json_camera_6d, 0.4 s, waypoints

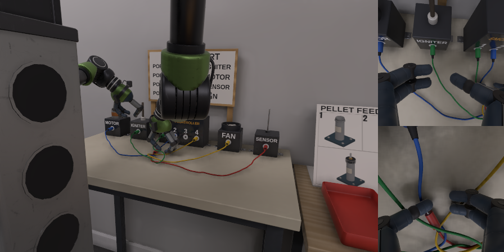R -99 103 925, 9 95 29, 87 6 -48, 24, tips 0 -21 129, 12 20 131, -12 20 131. L -241 -41 985, 19 73 65, 93 9 -37, 26, tips 0 22 130, 12 -21 131, -12 -21 130. Base. Camera 312, 2 -97 -22
{"right": {"position": [-0.099, 0.103, 0.925], "rotation": [0.481, -0.295, 0.826, 0.872, 0.065, -0.485], "gripper": 0.024, "thumb": [0.000, -0.021, 0.129], "index": [0.012, 0.020, 0.131], "middle": [-0.012, 0.020, 0.131]}, "left": {"position": [-0.241, -0.041, 0.985], "rotation": [0.326, -0.676, 0.661, 0.926, 0.086, -0.368], "gripper": 0.026, "thumb": [0.000, 0.022, 0.130], "index": [0.012, -0.021, 0.131], "middle": [-0.012, -0.021, 0.130]}, "base": [0.000, 0.000, 0.000]}

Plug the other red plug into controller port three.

{"right": {"position": [-0.102, 0.109, 0.918], "rotation": [0.481, -0.285, 0.829, 0.872, 0.063, -0.485], "gripper": 0.027, "thumb": [0.000, -0.023, 0.131], "index": [0.012, 0.021, 0.131], "middle": [-0.012, 0.021, 0.131]}, "left": {"position": [-0.241, -0.041, 0.986], "rotation": [0.326, -0.676, 0.661, 0.926, 0.086, -0.368], "gripper": 0.026, "thumb": [0.000, 0.022, 0.130], "index": [0.012, -0.021, 0.131], "middle": [-0.012, -0.021, 0.130]}, "base": [0.000, 0.000, 0.000]}
